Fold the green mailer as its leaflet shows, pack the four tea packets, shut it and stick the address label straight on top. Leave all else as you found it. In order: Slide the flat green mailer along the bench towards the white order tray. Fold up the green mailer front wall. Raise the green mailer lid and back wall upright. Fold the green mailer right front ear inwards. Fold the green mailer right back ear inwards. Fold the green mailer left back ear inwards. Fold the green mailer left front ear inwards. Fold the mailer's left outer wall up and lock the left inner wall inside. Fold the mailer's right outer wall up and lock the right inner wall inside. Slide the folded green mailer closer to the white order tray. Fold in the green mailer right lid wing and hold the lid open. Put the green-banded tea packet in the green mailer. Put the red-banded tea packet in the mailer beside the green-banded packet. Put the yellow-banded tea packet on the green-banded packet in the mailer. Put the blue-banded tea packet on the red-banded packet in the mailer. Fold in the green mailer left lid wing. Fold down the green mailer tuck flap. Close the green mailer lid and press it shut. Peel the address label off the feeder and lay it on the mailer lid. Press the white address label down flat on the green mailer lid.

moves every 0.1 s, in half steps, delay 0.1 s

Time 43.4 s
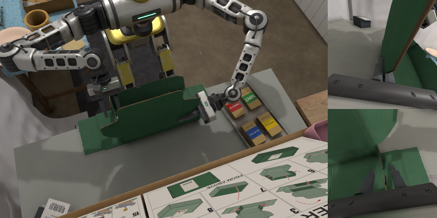C566 R453733349520579443406500466040e370694385 L513737346409527467467502594002e586700429

hold
R503524497
R504546494
R504558494
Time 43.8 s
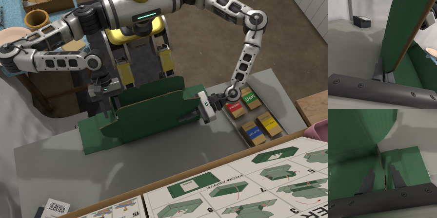C566 R453737348520580443406500466040e370696384 L513737346409526467467502594002e586700429

R505556491
R508552482
R511546472500502500493
R515532462
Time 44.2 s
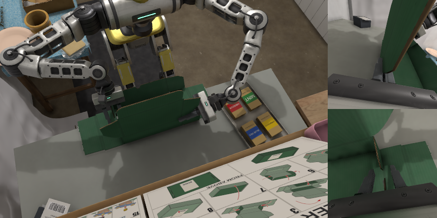C566 R454747345520580443406500466040e371698383 L513737346409527467466502594002e586700429

R518520454502500499495
R520524451
R516526459498500501492
R510532477
